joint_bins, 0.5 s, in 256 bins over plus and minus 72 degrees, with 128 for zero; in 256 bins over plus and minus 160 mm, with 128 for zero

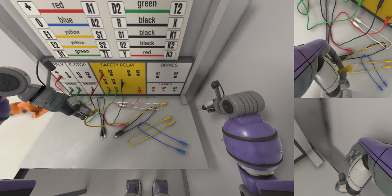R joints 18 25 5 135 14 -104 83, 406 -272 938, 26 41 -87, 45 -85 -27, 11, tips 17 28 107, 17 66 108, 6 43 74, -10 40 66. L joints 19 69 2 129 98 -85 97, 316 199 1028, -31 -85 -43, -41 -29 86, 0, tips 18 -36 106, 18 -57 108, 6 -45 63, -10 -43 56. Torso joints 479. Base. Head 0 52. Camera 137 0 1362, 62 0 -79, 0 -100 0

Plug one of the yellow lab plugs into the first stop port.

128 128 128 128 128 128 128 30 128 128 128 128 128 128 128 128 128 128 128 128 77 110 192 112 117 103 84 0 128 128 128 128 128 128 128 128 128 128 128 128 129 128 128 128 128 128
